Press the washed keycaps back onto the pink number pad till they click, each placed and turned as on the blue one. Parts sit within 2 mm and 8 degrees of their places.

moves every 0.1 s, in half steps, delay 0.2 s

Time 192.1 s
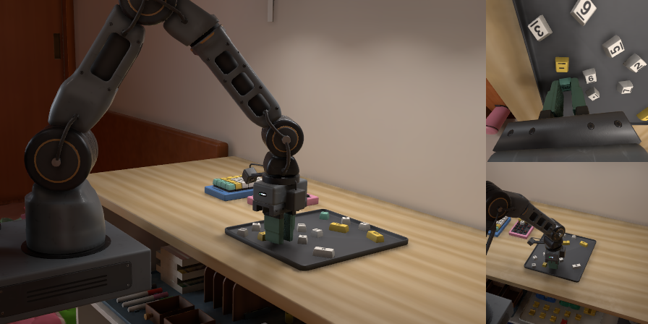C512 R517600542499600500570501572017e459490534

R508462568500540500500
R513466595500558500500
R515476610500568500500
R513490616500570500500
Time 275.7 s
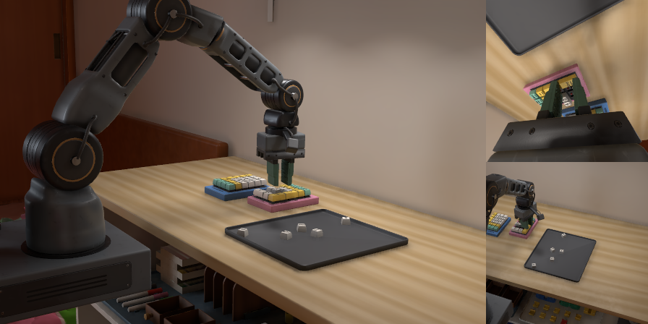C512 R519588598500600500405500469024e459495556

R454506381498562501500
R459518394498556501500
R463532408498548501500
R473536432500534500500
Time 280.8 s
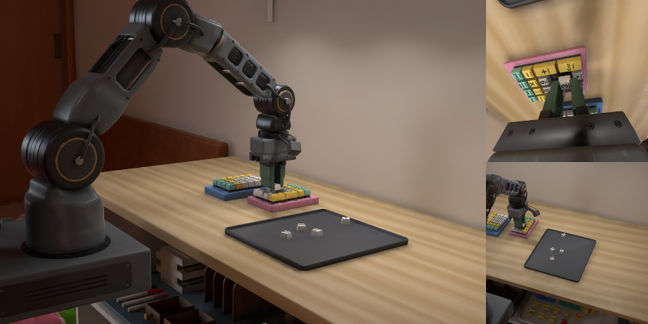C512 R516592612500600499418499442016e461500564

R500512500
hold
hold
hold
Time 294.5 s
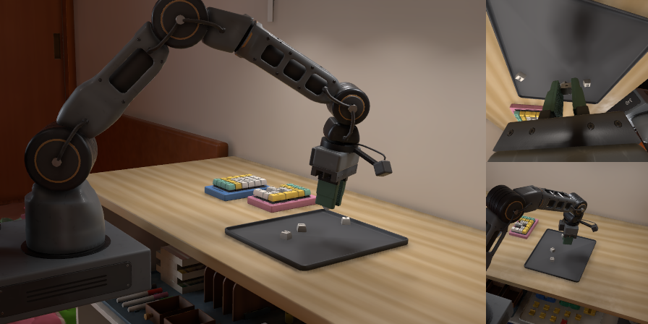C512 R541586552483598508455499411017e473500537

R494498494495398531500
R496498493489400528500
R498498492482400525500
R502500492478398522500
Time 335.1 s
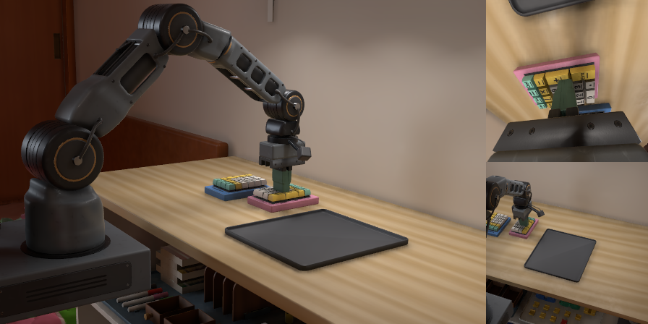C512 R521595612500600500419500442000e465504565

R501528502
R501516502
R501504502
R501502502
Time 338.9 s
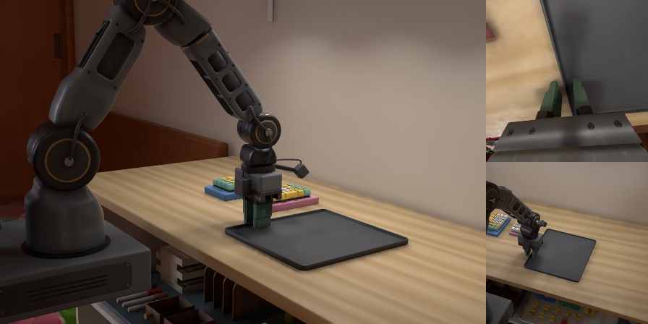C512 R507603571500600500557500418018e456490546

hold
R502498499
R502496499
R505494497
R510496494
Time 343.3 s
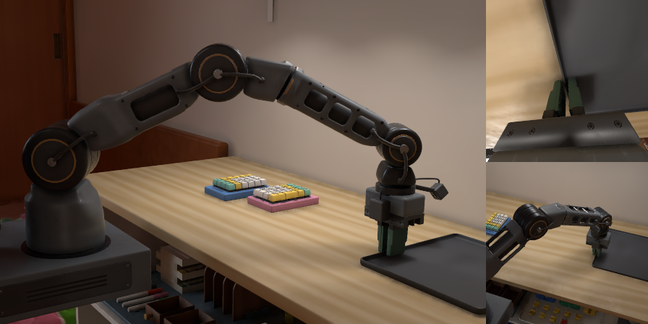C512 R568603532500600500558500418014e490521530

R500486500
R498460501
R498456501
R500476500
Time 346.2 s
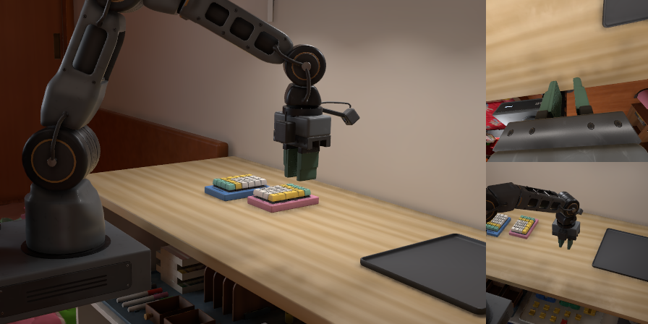C512 R526568532499600500558500419023e448485530

done
